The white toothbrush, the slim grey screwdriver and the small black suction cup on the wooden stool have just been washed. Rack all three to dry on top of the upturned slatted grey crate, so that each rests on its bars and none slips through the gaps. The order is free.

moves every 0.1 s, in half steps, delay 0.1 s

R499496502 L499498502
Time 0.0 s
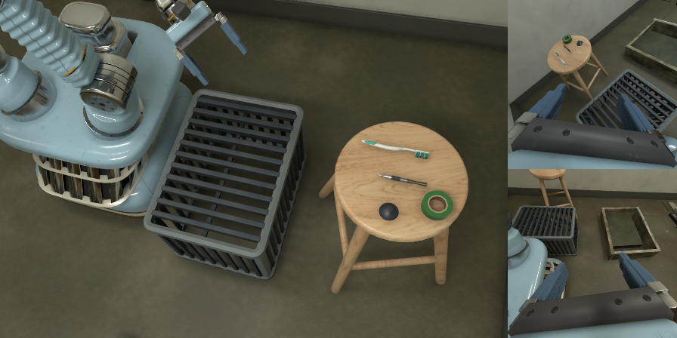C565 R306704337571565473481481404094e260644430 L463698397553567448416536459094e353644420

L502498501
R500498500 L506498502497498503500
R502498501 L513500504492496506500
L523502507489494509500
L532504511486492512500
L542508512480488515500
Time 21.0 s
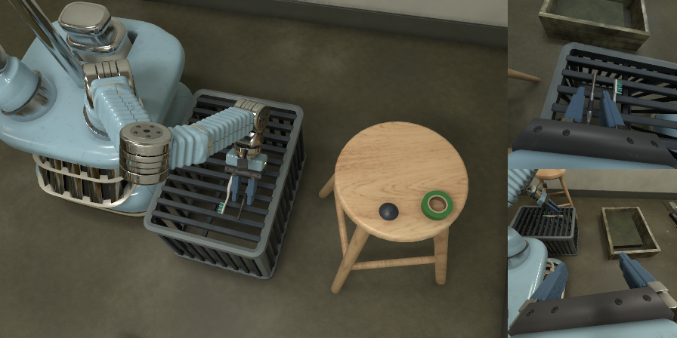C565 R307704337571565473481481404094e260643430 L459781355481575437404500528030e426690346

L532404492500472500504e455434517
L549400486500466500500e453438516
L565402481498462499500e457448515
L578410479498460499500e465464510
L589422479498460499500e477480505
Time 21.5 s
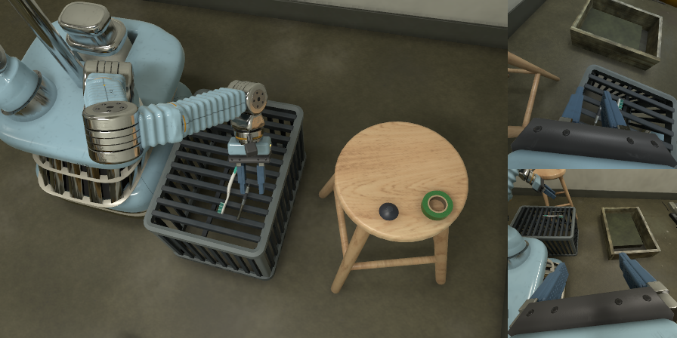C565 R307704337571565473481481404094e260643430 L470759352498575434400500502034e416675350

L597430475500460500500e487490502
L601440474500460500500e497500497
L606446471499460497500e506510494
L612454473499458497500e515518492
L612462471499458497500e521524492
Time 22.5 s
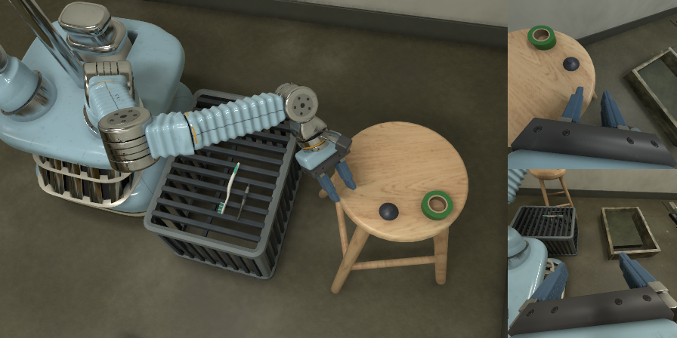C565 R307704337571565473480481404094e260644430 L523738338540576449422500438034e422681349

L596506477499466497500e547554498
L575512482499474497500e540548500
L554516488499484497500e533540502
L531514495
L513506500500498500500
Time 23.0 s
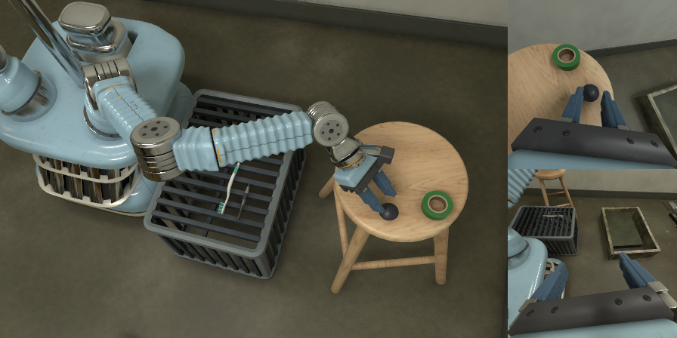C565 R307704337571565473480481404094e260644430 L542740333551575458437500423034e432692349

hold
hold
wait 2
L506500496
L509502490
L513506487
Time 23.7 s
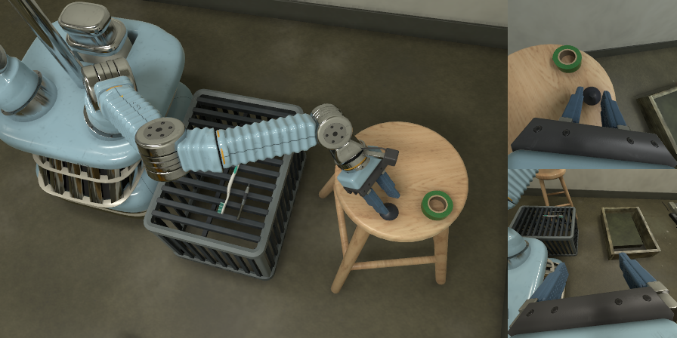C565 R307704337571565473481481404094e260644430 L544741333551575459437500422034e434694350

L512508489
L509510492
L505506497
L502502501
hold
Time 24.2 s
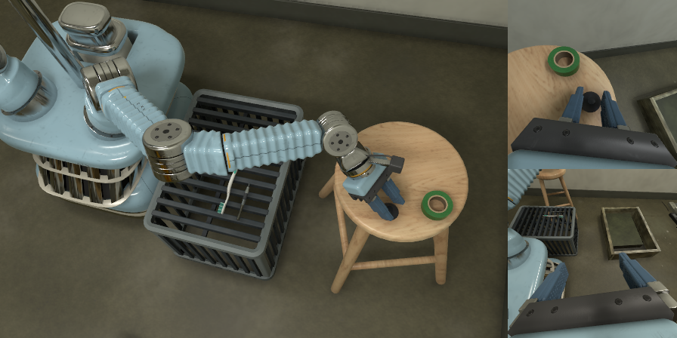C565 R307704337571565473481481404094e260644430 L546744330551575459437500422034e437697350

hold
L499496502501500498466
hold
hold
hold
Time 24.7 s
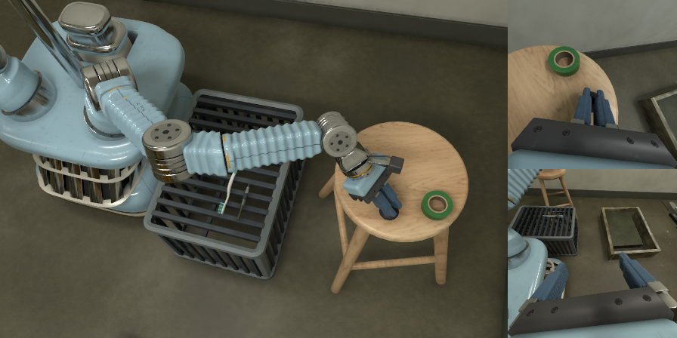C565 R307704337571565473481481404094e260644430 L546744331552575459437500422012e436697350

L498494499
L497486501
L497474503
L492456510
L487444515e491476503
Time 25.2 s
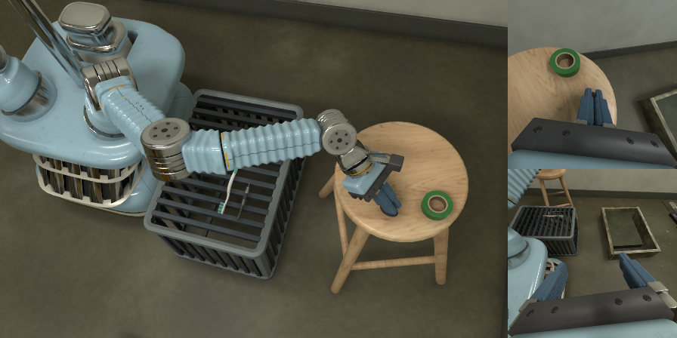C565 R307704337571565473481481404094e260644430 L546742331552575459437501422006e436696350

L483448520
L482464522
L489480515
hold
hold
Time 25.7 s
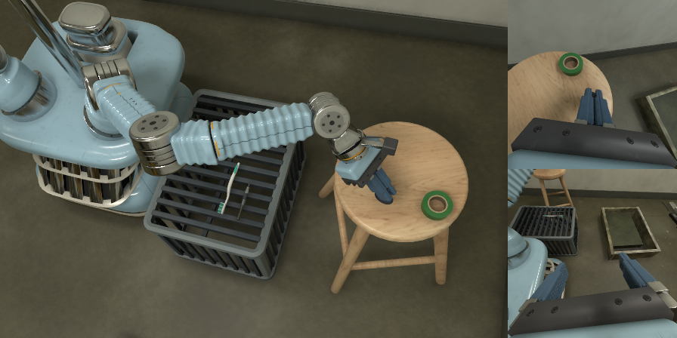C565 R307704337571565473481481404094e260644430 L543733335552575459437500422006e433690351

hold
L487496515
L472496533500502500500
L452494556500504500500e470466496
L438494574499506502500e465460499
L426496585499508502500e463456503
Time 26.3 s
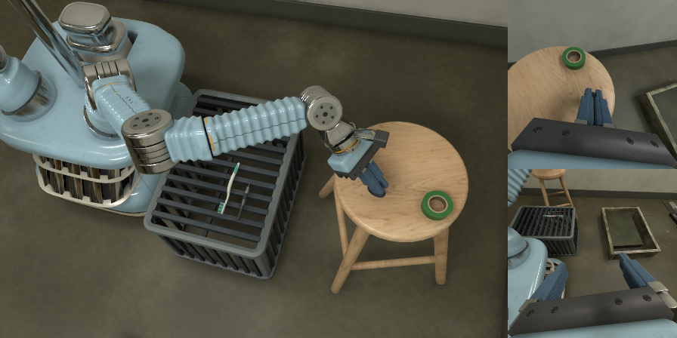C565 R307704337571565473481481404094e260644430 L538733340552575458436501423006e429686350

L420498592499508502500e465454510
L418502595500510500500e470456513
L418506595502510501500e477462518
L418510595501510503500e485466520
L419514594501508503500e493470521
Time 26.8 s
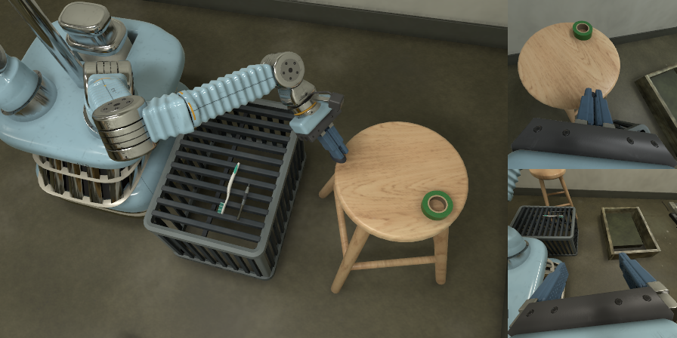C565 R307704337571565473481481404094e260643430 L519734363549574454431501428006e421675353

L418520595499508502500e501472523
L420526592499508502500e510476528
L422536590499510502500e520480534
L423544588502510501500e531482542
L428554584502508501500e541488547
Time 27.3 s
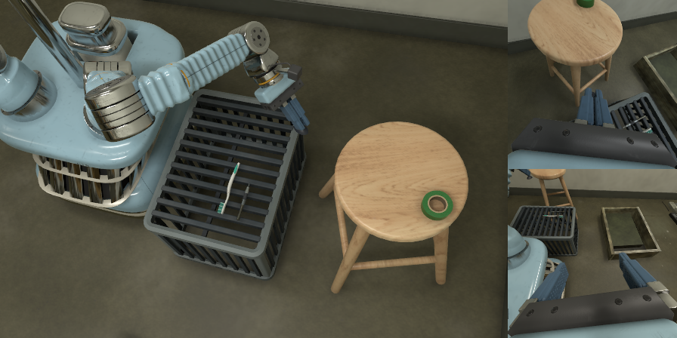C565 R307704337571565473481481404094e260644430 L499740385545575451426500433006e422668359

L432566581502508501500e555492558
L441582571499508502500e569504565
L449592559499508502500e579522561
L462598545501508503500e584550544
L472596533502508501500e584572525
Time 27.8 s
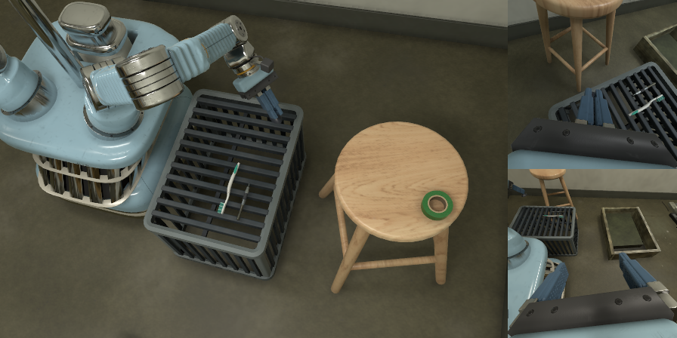C565 R307704337571565473481481404094e260644430 L484756401542574448422500437006e436668373

L482586522502506501500e572578513
L490572511500504500500e554570507
L496552505e537552504
L497534503e523536501
L497516503
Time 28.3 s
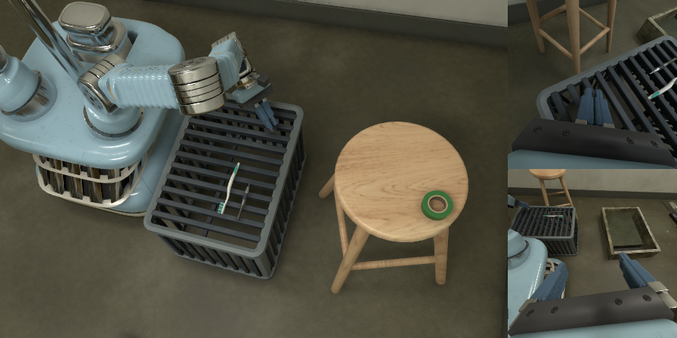C565 R307704337571565473481481404094e260644430 L479779407538575446419500442006e452685378

L499504502
hold
hold
hold
L500496500500500500524
hold
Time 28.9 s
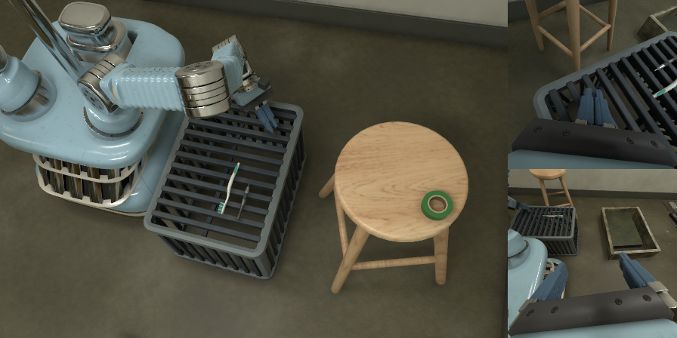C565 R307704337571565473481481404094e260643430 L479782408539575446419500442006e454687378

hold
hold
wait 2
L499490502
L500478500
L499458502
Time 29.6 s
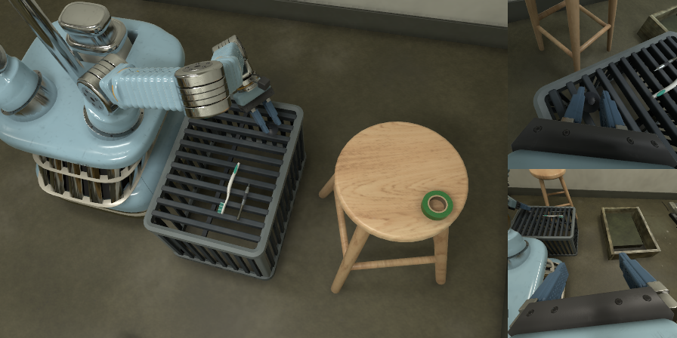C565 R307704337571565473481481404094e260644430 L479781408538575446419500442030e453687378

L501434503502500501500
L506414508505500504540e444426497
L513400513507500504540e435424493
L516408516505500504540e444442497
L514430515503500503540
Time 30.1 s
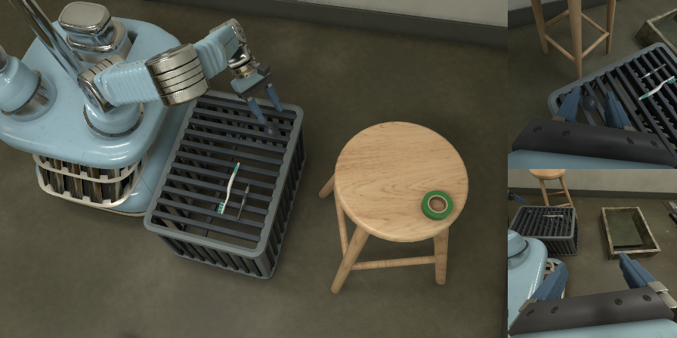C565 R307704337571565473480481404094e260643430 L480765409537577449419500442053e443672377

L511458512501500503527
hold
hold
hold
hold
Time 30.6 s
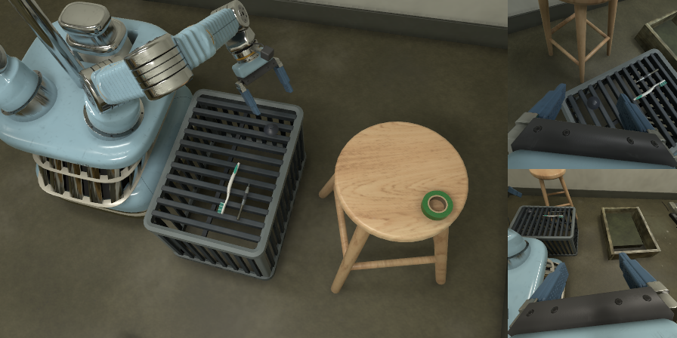C565 R307704337571565473481481404094e260644430 L482755411536579450419500442094e438667377

hold
L499496502
hold
hold
hold
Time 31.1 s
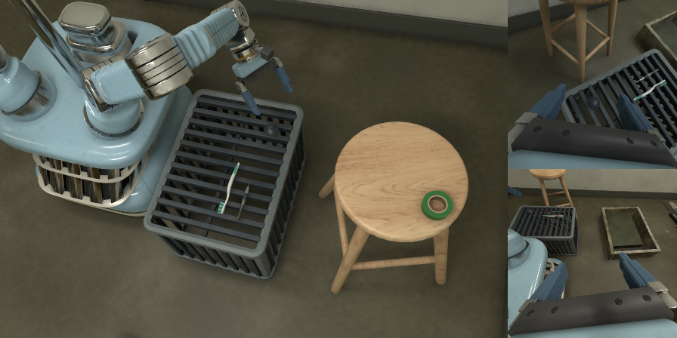C565 R307704337571565473481481404094e260644430 L482755411536579450419500442094e438667377

hold
hold
hold
hold
hold
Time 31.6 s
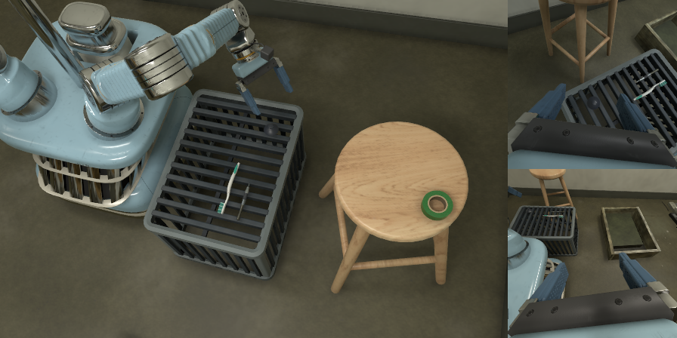C565 R307704337571565473481481404094e260644430 L482755411536579450419500442094e438667377

done
